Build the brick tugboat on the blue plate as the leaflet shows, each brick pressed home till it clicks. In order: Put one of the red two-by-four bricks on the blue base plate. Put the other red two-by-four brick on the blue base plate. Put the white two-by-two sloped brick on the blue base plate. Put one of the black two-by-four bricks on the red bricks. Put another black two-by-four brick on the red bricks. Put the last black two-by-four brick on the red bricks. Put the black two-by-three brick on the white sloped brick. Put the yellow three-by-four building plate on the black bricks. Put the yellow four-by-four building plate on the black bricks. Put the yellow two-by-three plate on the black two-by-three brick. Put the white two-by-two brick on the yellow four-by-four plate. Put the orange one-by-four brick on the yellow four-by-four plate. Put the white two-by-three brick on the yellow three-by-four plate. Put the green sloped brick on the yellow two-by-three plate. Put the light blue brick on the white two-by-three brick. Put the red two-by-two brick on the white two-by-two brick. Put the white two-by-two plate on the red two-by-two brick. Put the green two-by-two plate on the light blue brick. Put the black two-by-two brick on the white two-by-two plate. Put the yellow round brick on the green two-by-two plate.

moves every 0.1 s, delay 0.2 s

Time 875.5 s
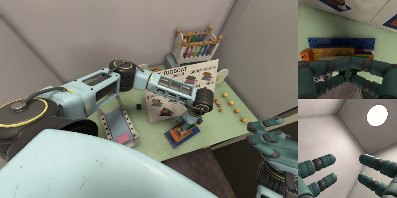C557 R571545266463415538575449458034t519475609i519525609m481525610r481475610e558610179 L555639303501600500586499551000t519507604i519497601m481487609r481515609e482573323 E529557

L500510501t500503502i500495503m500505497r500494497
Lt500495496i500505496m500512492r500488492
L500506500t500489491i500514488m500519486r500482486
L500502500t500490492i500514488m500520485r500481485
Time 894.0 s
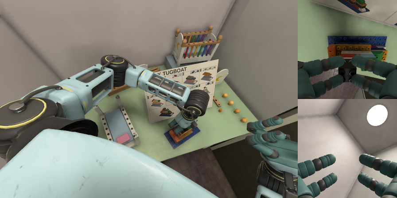C557 R571545266463415538575449458034t519475609i519525609m481525610r481475610e557609179 L544633297500600500586500551007t519512607i519489606m481486609r481514609e475571327 E529557

Lt500495496i500506497m500519483r500481483
L499502500t500498498i500501500m500515487r500484487
L499504501501501500500t500501501i500497503m500511492r500488492
L499506501t500504502i500493504m500507495r500493495
L499506501t500507504i500490507m500502499r500498499
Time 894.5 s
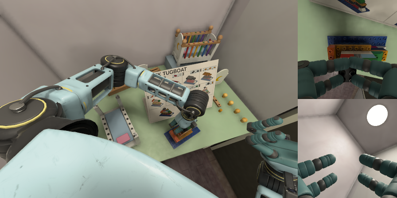C557 R571545266463415538575449458034t519475609i519525609m481525610r481475610e557609179 L544633297500600500586500551000t519507604i519496601m481486609r481514609e474571327 E529557

L499505500500501500500t500504502i500494504m500504497r500495497
L499503501t500497498i500503498m500510493r500489493
Lt500491493i500513490m500517487r500483486
L500502501t500489491i500515486m500520482r500480482
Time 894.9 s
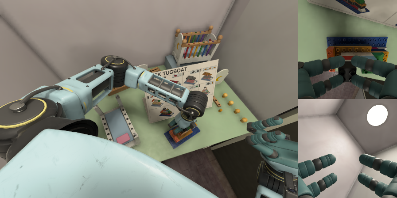C557 R571545266463415538575449458034t519475609i519525609m481525610r481475610e557610179 L544634297500600500587499550008t519513608i519488607m481486609r481514609e474571326 E529557

L501502500t500493495i500510492
L502502499t500497497i500504498m500517486r500483485
L501502497t500500499i500500501m500513490r500486490
L500502497t500503502i500496503m500509494r500491494
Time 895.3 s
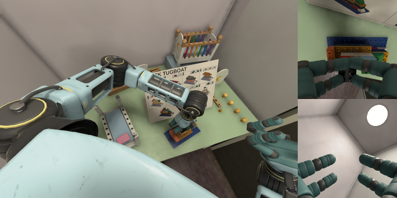C557 R571545266463415538575449458034t519475609i519525609m481525610r481475610e558609179 L545634298500600500587500550000t519507604i519496601m481486609r481514609e474571326 E529557

L498502497t500506503i500492505m500504497r500496497
L497502498t500506503i500490505m500502499r500498498
L497502500t500502501i500496502m500505497r500495497
L497502501t500495497i500506496m500511492r500488492
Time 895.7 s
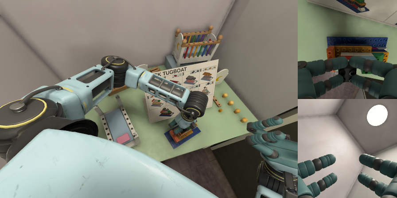C557 R571545266463415538575449458034t519475609i519525609m481525610r481475610e557609179 L545634297500600500587500550004t519511607i519491605m481486609r481514609e475571326 E529557

L499502501t500490492i500515488m500518485r500482485
L500503501t500490491i500515487m500520482r500480482
L501505500t500494495i500509493m500519483
L501509500t500498498i500502499m500516487r500484487
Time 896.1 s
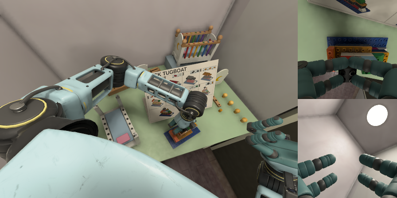C557 R571545266463415538575449458034t519475609i519525609m481525610r481475610e557609179 L544635297500600500587500549000t519507604i519496601m481486608r481514608e474571327 E529557

L501511500t500501500i500498502m500512492r500487491
L500513500t500504502i500494504m500507496r500492495
L500512500t500506504i500491506m500503499r500497499
Lt500505503i500491505m500502500r500499500
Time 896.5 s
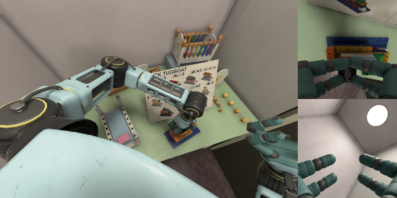C557 R571545266463415538575449458034t519475609i519525609m481525610r481475610e558610179 L545636297501600500587499549000t519508605i519495602m481486608r481514608e475572326 E529557

L500507500t500499499i500501499m500509496r500491496
L500502500t500491493i500512490m500516490r500485490
L500499500t500488490i500517485m500520486r500481486
Lt500492493i500512490
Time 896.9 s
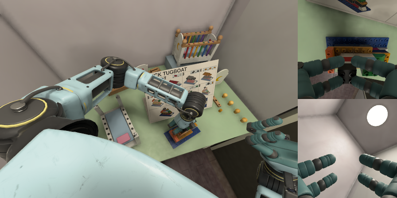C557 R571545266463415538575449458034t519475609i519525609m481525610r481475610e558609179 L545636297501600500587499549006t519512607i519490606m481485606r481514606e474572326 E529557

Lt500496497i500505498m500518487r500482487
Lt500499499i500500501m500515490r500485490
Lt500502501i500497503m500511494r500490494
Lt500505503i500493505m500506497r500494497
Lt500507503i500490505m500502499r500498499
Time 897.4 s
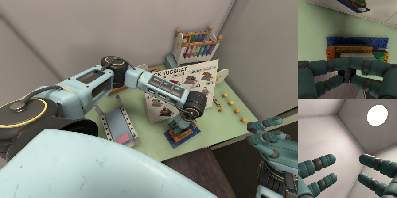C557 R571545266463415538575449458034t519475609i519525609m481525610r481475610e557610179 L544635297500600500587500549000t519507605i519496602m481486608r481514608e474572326 E529557

Lt500503501i500495502m500505497r500495497
Lt500498499i500502499m500509495r500492495
L500501499t500498499i500502499m500506496r500494496
Lt500503501i500497502m500501499r500499499
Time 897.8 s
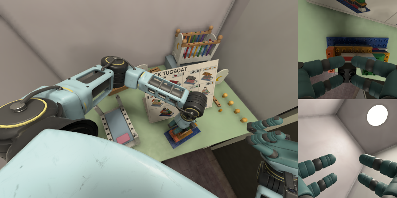C557 R571545266463415538575449458034t519475609i519525609m481525610r481475610e557609179 L544635297500600500587500549009t519513607i519488606m481486608r481514608e474572326 E529557

Lt500507503i500491504m500497501r500503501
Lm500496501r500504501
Lm500496501r500505501
Li500498501m500496501r500504501
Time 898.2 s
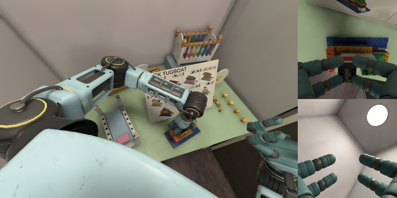C557 R571545266463415538575449458034t519475609i519525609m481525610r481475610e557609179 L544635297500600500587500549014t519516608i519485608m481485608r481515608e474572326 E529557

L499501500r500503501
hold
Lr500499500
Lm500500501
Lm500501500
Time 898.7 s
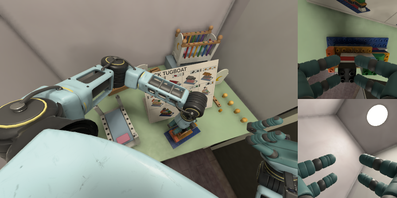C557 R571545266463415538575449458034t519475609i519525609m481525610r481475610e557609179 L544635297500600500587500549020t519518609i519482609m481481609r481519609e474572326 E529557

hold
L500499500
L500495499
L500492499
L499490499
L499491500
L499494500
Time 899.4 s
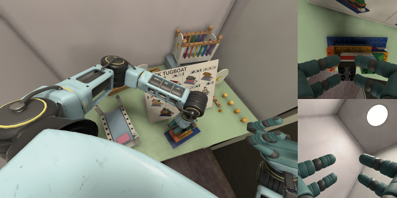C557 R571545266463415538575449458034t519475609i519525609m481525610r481475610e557609179 L544634297500600500587500549020t519518609i519482609m481482609r481518609e474571326 E529557

hold
hold
hold
L500496499t500503500i500497500m500498500r500503500
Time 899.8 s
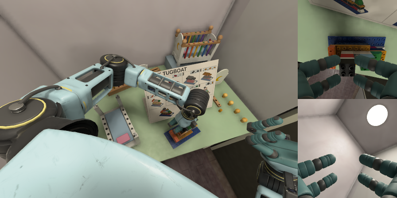C557 R571545266463415538575449458034t519475609i519525609m481525610r481475610e557609179 L544631297500600500587500550020t519518609i519482609m481482609r481518609e474570327 E529557

L500492499
L500491500m500498500
hold
L499499500
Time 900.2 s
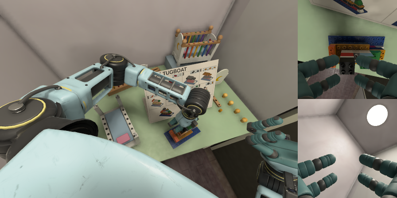C557 R571545266463415538575449458034t519475609i519525609m481525610r481475610e557609179 L544630297500600500587500550024t519520609i519480609m481480609r481520609e474570327 E529557

hold
L499501499
hold
B500498499
B502491498
B504480495
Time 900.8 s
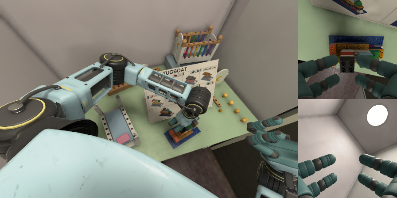C557 R571545266463415538575449458034t519475609i519525609m481525610r481475610e557609179 L544629297500600500587500550026t519521609i519479609m481479609r481521609e474569327 E529557

B506468493
L503501499500500501500 B507459490
B508451488
B509445486
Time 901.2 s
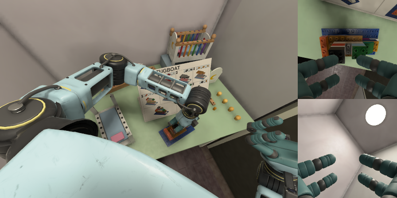C557 R571545266463415538575449458034t519475609i519525609m481525610r481475610e556609180 L545629297501600500587499549026t519521609i519479609m481479609r481521609e473569327 E529557

L500501499 B511440485
B511437484
B511435484
B511436484
